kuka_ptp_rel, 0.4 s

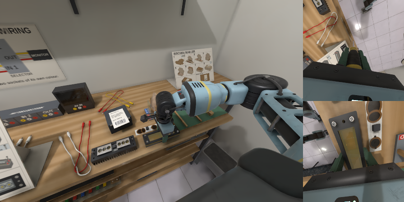R joints 117 44 -102 115 -94 79 -17, 444 -183 17, -1 0 -100, 100 -2 -1, 56. L joints 156 71 -97 127 118 -105 114, 348 319 260, 1 0 -100, -82 57 -1, 29. Torso joints 406. Base. Head -21 39. Camera 194 -31 472, 72 -28 -63, -36 -93 0

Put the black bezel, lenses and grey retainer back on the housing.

R: PTP_REL {A1 1.24, A2 0.29, A3 1.03, A4 0.63, A5 1.49, A6 1.37, A7 0.13}
R: GRIP(45.7)
L: PTP_REL {A1 0.03, A2 0.06, A3 0.01, A4 0.06, A5 0.02, A6 -0.02, A7 0.01}
L: GRIP(0.0)
